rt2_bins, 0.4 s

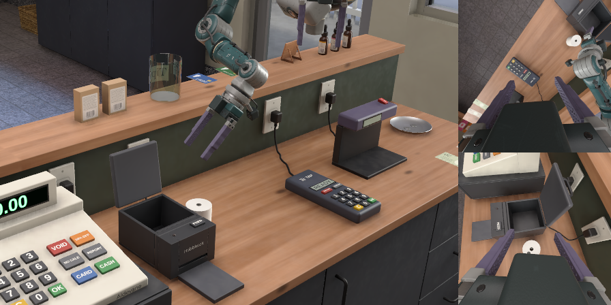R 418 -296 240, 32 -56 -76, -87 -50 0, 80. L 349 -18 509, 0 0 -100, 0 -100 0, 80. Camera 2033 -238 990, -91 1 -42, -1 100 5

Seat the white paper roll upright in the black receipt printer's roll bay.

0 129 128 95 128 128 128 0 128 128 95 128 128 128 0
